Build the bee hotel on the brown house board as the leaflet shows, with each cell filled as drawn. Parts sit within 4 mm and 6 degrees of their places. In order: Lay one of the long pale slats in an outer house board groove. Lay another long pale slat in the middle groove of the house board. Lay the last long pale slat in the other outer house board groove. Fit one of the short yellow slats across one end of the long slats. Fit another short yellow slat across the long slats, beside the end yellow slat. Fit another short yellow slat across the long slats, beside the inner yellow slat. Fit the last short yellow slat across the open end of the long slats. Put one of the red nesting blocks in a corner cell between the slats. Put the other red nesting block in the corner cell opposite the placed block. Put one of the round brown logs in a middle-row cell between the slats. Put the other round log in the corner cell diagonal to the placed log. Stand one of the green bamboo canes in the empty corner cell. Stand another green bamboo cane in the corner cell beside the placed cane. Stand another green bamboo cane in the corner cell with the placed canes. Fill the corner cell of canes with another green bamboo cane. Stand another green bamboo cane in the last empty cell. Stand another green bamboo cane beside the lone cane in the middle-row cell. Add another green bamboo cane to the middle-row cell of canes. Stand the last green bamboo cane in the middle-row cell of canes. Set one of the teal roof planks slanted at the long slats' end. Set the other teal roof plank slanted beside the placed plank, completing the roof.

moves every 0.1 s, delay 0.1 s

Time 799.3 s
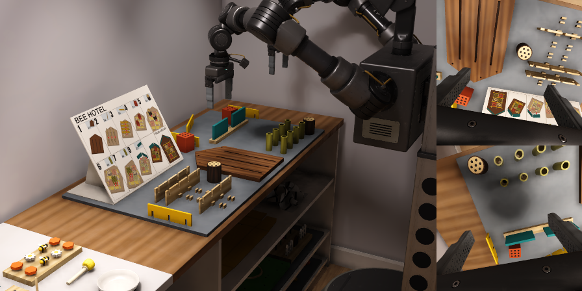C521 R561664869500600500450500414110e623587878 L503665766500600500450500414110e537587714

hold
B500500503
B500500510
B500500520
L500500498 B500500531
R499500498 B500500541
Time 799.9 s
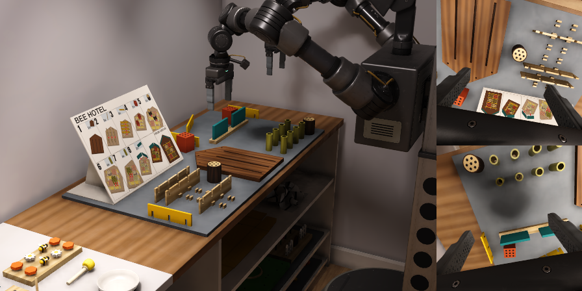C521 R557664865500600500453500412110e620587877 L503665760500600500453500412110e538587710

B500500550
R499499498 B500500556
L500500499 B500500564
B500500570
L500500498 B500500575
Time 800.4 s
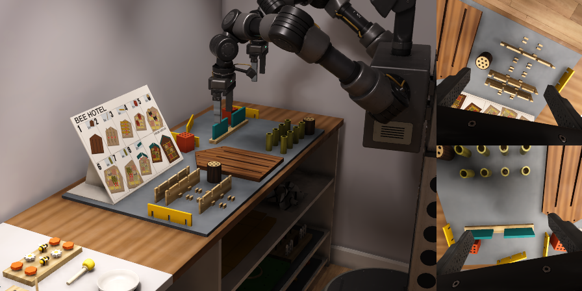C521 R536664838500600500475500403110e593587864 L507665723500600500475500403110e554587682

R500500499 B500500579
L501499499 B500500580
B500500581
B500500582
B500500580
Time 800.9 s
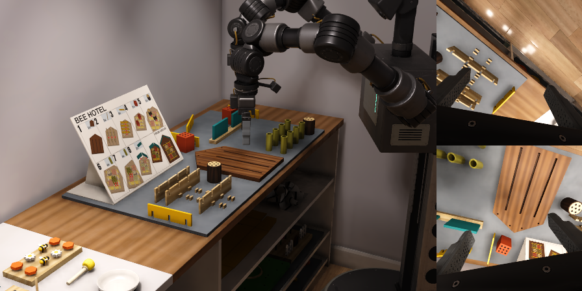C521 R520664802500600500501500400110e571587844 L523665683500600500501500400110e576587659

B500500577
B500500573
B500500568
B500500562
L500500501 B500500553
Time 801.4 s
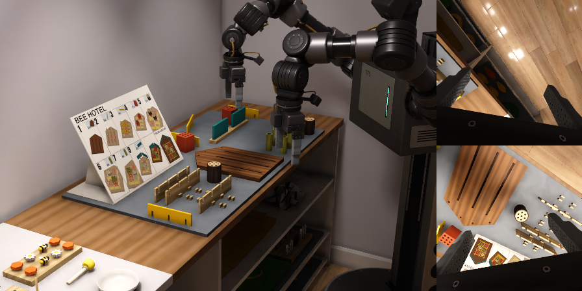C521 R514664762500600500528500404110e551587816 L550665649500600500528500404110e608587640

B500500544
R500500502 B500500536
L499499502 B500500526
R500500502 B500500515
R500500502 L498500502 B501500506
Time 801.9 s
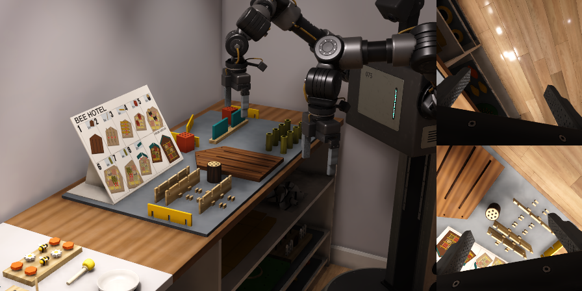C521 R516664742500600500541500409110e544587799 L566665635500600500541500409110e628587633

B510500501
R499500501 L499500501 B525500499
B540500499
B550500499
B554500500
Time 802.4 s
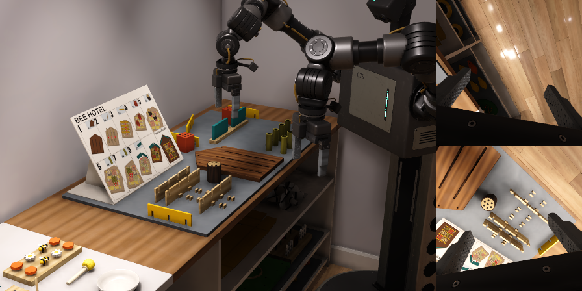C521 R505664737500600500542500409110e535587794 L556665630500600500542500409110e620587629

B551500500
B543500500
B529500500
B512500499
B502500493
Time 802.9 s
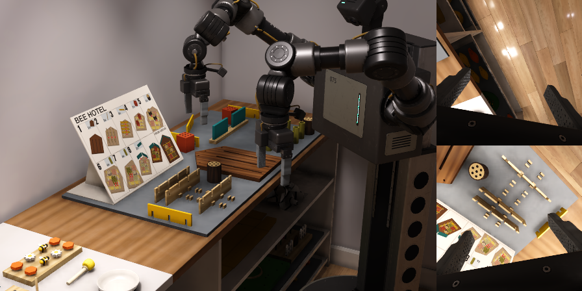C521 R484665727501600500542500409110e513587784 L534666620501600500542500409110e598587619

B499500483
B499500470
R497502502 L496501501 B500500457
R497502502 B500500447
B500500438
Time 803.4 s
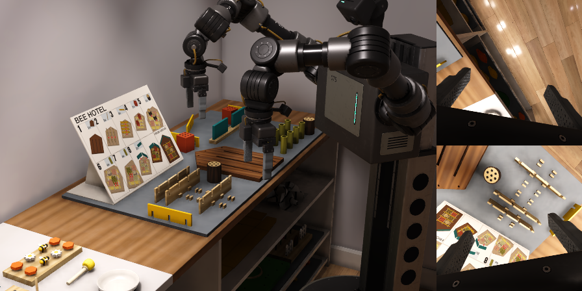C521 R483664742500600500532500405110e516587793 L523665631500600500532500405110e588587622

L501498502 B500500431
R502498502 B500500425
B500500423
B500500422
B500500422
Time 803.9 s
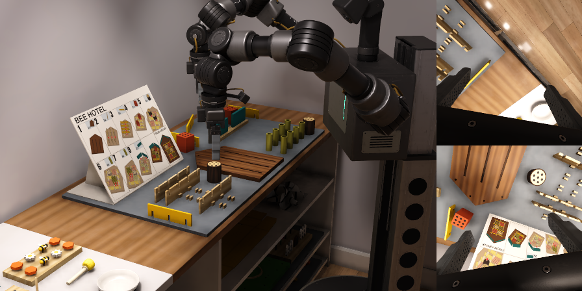C521 R487664782500600500506500400110e532587821 L496665664500600500506500400110e557587637

L501500500 B500500425
B500500430
B500500438
R500500499 B500500447
R500500498 B500500457
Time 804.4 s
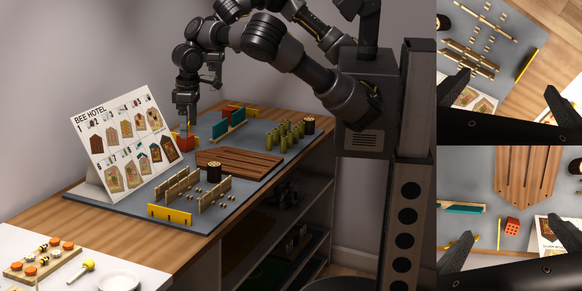C521 R501664817500600500480500402110e555587845 L479665701500600500480500402110e530587661

L501500498 B500500468
B500500480
R499500499 L500500498
R499500498 L500500497
hold
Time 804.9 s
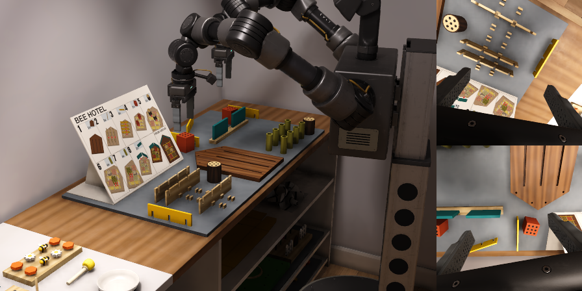C521 R507664828500600500472500404110e565587852 L476665714500600500472500404110e521587671

hold
hold
hold
hold
hold
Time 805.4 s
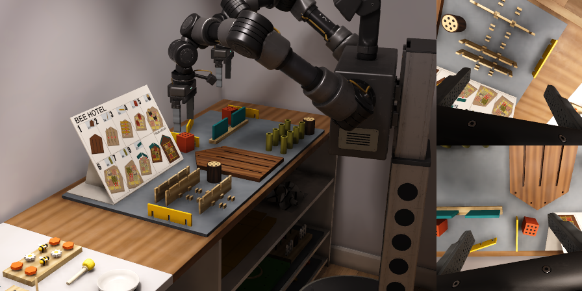C521 R507664827500600500472500404110e565587852 L476665713500600500472500404110e522588671

R501502502501495500460 L502504500500505500460
R503504506502490499460 L505508501500510500460
R504507509502485499460 L508513502500514500460
R504508510503482499460 L509516502500517500460
R504509510503481499460 L510517502500519500460
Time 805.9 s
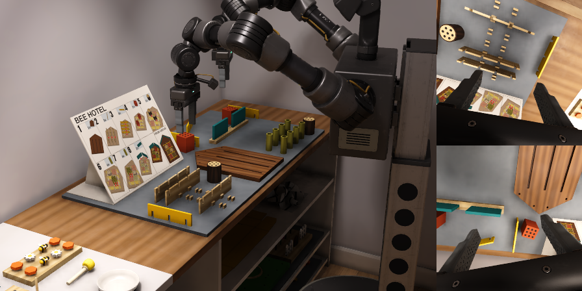C521 R508666829501600502487502401083e565587852 L478669713500600500459500409070e521588669

R505509511503481499460 L510517502500520500463
R505508511503481499460 L510517502500520500500
R505508511504480498473 L510517501500519500500
R504508511504480498500e502497499 L510517502500519500500
R504509510503480499500e503497500 L510517501500519500500
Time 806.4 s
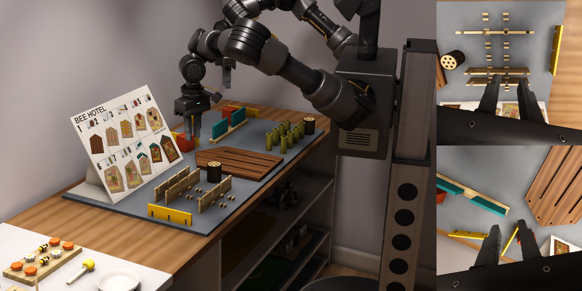C521 R510671835502600508521508403026e566587853 L483677714500600500431500428026e520591666

R504509511503481499500 L510517502500520500500e495511494
R505509511503481499500 L510517502500520500500
R504508511503481499500 L509516502500519500500
R504509511503480499500 L510517502500519500500
R504509511503481499500 L510517502500519500500
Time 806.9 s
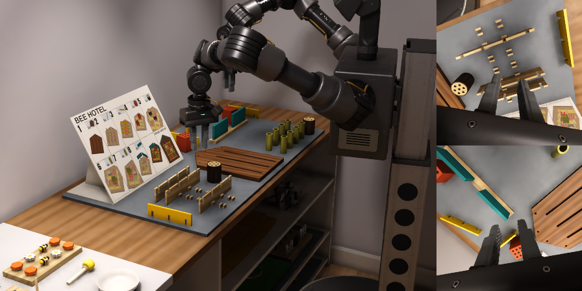C521 R512675840500599514552512416026e567586854 L487686715500600500411500455026e518596664

R504509510503481498500e500506509 L510517502500519499500
R503508511504481499500e500506510 L510517501500520499500e493515495
R503509511504480499500 L510517502500520500500
R504508511503480499500 L510518502500519500500
R505508510503480498500e503504509 L510517502500519500500
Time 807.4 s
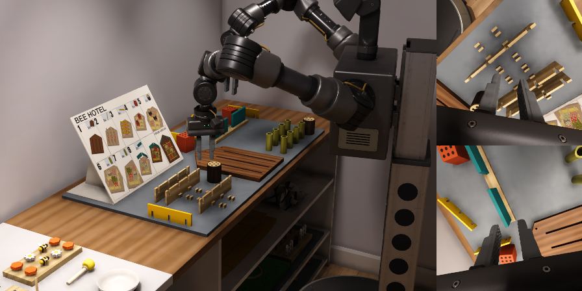C521 R514680846496598519578515439026e568588858 L492695716500600500401500487026e515601663

R504508511503481499500e502508512 L510516502500519500500
R503509510503481499500e502508512 L509516502500519500500
R503509510503481499500 L510517502501520500500
R504509510504481499500 L510517501501520500500e494515499
R504509510504480499500e504506511 L510517501500520500500e493518498
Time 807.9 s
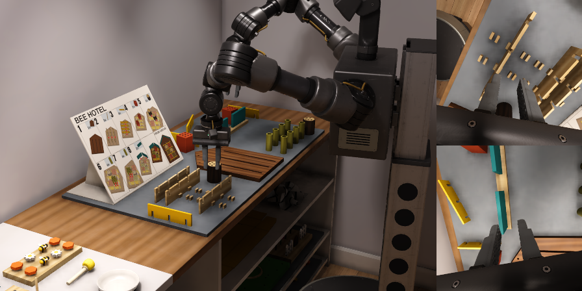C521 R516684851492597522594515468026e570591864 L497703717500600500402500521026e513605664

R504508510503480499500e504510515 L509517501500519500500
R503509511503481498500e505510515 L508515502500516500500
R504509511503481498500 L506511502500512500500
R504509510503481499500 L504506501500507500500
R504508509503480499500e507508515 L502502500
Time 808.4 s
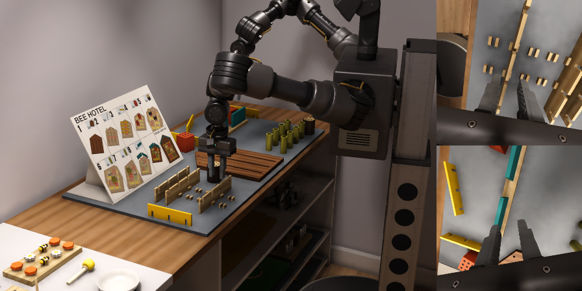C521 R518689856485596524599514506026e573595871 L501710718500600500412500547026e510612664

R503508510503480499500e506512517
R503509510504481499500e507512517
R504509511504481499500e508509514
R504509509503481499500
R504508509503481499500e509510515
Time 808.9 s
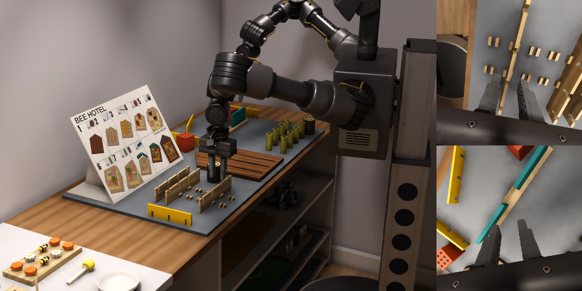C521 R519693861480595523593511536026e575599877 L501711718500600500412500548026e510612664

R504509509503480499500e510515518
R503509510503480499500e510515517
R503509510503481498500e510512515
R503508510504481499500e511513515
R504508509504480499500e512517517
